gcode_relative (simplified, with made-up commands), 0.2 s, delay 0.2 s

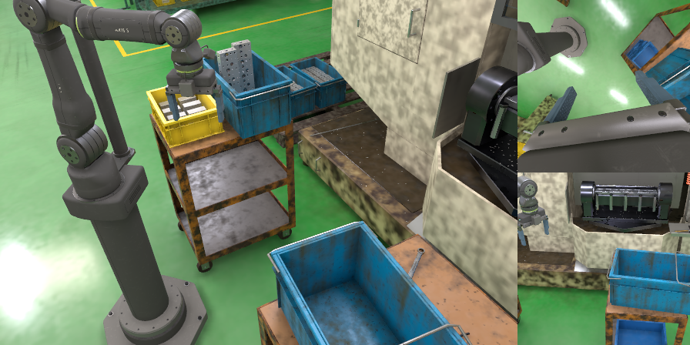R 98 438 1184, 0 0 -100, 0 100 0, 110. Camera 979 810 1709, -77 -20 -61, -19 98 -7

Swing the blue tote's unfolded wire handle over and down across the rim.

G91 G1 X9.3 Y29.0 Z-11.8 A2.3 B-0.8 C-3.3 S101.0
